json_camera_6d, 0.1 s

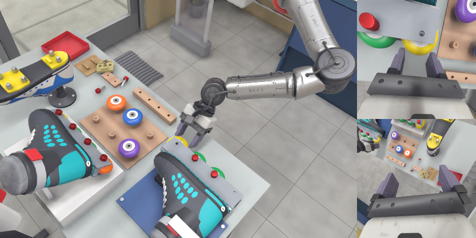R -281 -467 939, -11 98 15, -99 -12 11, 94. L 27 60 967, -44 81 38, -71 -58 40, 50. Camera 865, 6 -61 -79
{"right": {"position": [-0.281, -0.467, 0.939], "rotation": [-0.126, 0.134, -0.983, -0.986, -0.122, 0.110], "gripper": 0.094}, "left": {"position": [0.027, 0.060, 0.967], "rotation": [-0.542, 0.096, -0.835, -0.713, -0.578, 0.397], "gripper": 0.050}}

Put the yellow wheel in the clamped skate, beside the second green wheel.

{"right": {"position": [-0.281, -0.467, 0.939], "rotation": [-0.126, 0.134, -0.983, -0.986, -0.122, 0.110], "gripper": 0.094}, "left": {"position": [0.031, 0.056, 0.969], "rotation": [-0.542, 0.096, -0.835, -0.714, -0.577, 0.398], "gripper": 0.050}}
